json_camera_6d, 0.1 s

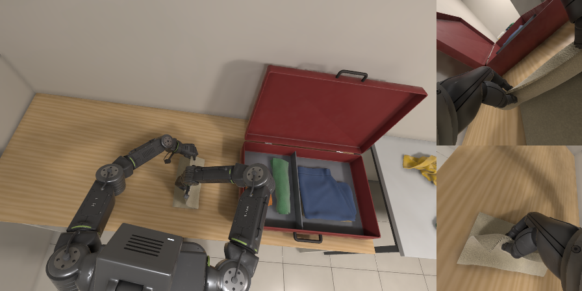R -156 215 1113, 24 57 79, -88 -21 42, 0, tips 11 30 103, 17 38 104, 3 40 106, -11 39 102, -23 40 92. L -131 66 1194, 13 44 89, -99 9 10, 0, tips 13 -33 105, 19 -44 106, 2 -40 105, -11 -38 103, -23 -40 91. Base. Camera 1965, 12 -44 -89
{"right": {"position": [-0.156, 0.215, 1.113], "rotation": [-0.401, 0.795, -0.455, -0.885, -0.208, 0.417], "gripper": 0.000, "thumb": [0.011, 0.030, 0.103], "index": [0.017, 0.038, 0.104], "middle": [0.003, 0.040, 0.106], "ring": [-0.011, 0.039, 0.102], "little": [-0.023, 0.040, 0.092]}, "left": {"position": [-0.131, 0.066, 1.194], "rotation": [0.034, 0.895, -0.445, -0.991, 0.089, 0.104], "gripper": 0.000, "thumb": [0.013, -0.033, 0.105], "index": [0.019, -0.044, 0.106], "middle": [0.002, -0.040, 0.105], "ring": [-0.011, -0.038, 0.103], "little": [-0.023, -0.040, 0.091]}, "base": [0.000, 0.000, 0.000]}

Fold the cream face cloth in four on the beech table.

{"right": {"position": [-0.172, 0.220, 1.125], "rotation": [-0.402, 0.797, -0.451, -0.866, -0.171, 0.469], "gripper": 0.000, "thumb": [0.017, 0.057, 0.090], "index": [0.015, 0.022, 0.096], "middle": [0.004, 0.029, 0.100], "ring": [-0.010, 0.038, 0.103], "little": [-0.023, 0.041, 0.092]}, "left": {"position": [-0.146, 0.071, 1.206], "rotation": [0.034, 0.895, -0.446, -0.985, 0.106, 0.137], "gripper": 0.000, "thumb": [0.017, -0.067, 0.086], "index": [0.015, -0.022, 0.095], "middle": [0.005, -0.031, 0.101], "ring": [-0.011, -0.038, 0.103], "little": [-0.023, -0.040, 0.091]}, "base": [0.000, 0.000, 0.000]}
